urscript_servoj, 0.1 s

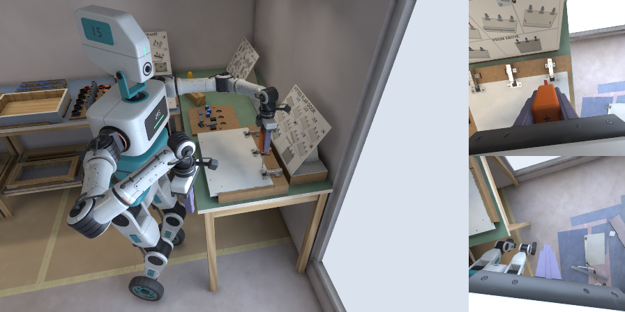R joints 98 68 -69 112 104 -115 47, 379 -340 279, 0 0 -100, 0 -100 0, 0. L joints 91 21 -78 65 -94 102 68, 572 144 196, 0 0 -100, 40 -92 0, 42. Torso joints 377. Base. Camera 636 -933 1028, -14 76 -64, 98 19 1
servoj([1.7087, 1.1944, -1.2088, 1.9474, 1.8118, -2.0036, 0.8147]) # right
rq_move(255) # right
servoj([1.5948, 0.3650, -1.3597, 1.1398, -1.6465, 1.7812, 1.1808]) # left
rq_move(172) # left
set_torso([0.377])
set_base([0.000, 0.000, 0.0000])

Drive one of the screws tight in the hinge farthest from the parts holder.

servoj([1.7087, 1.1948, -1.2087, 1.9484, 1.8119, -2.0034, 0.8152]) # right
servoj([1.5910, 0.3689, -1.3606, 1.1438, -1.6483, 1.7777, 1.1805]) # left
rq_move(252) # left
set_base([0.000, 0.000, 0.0001])
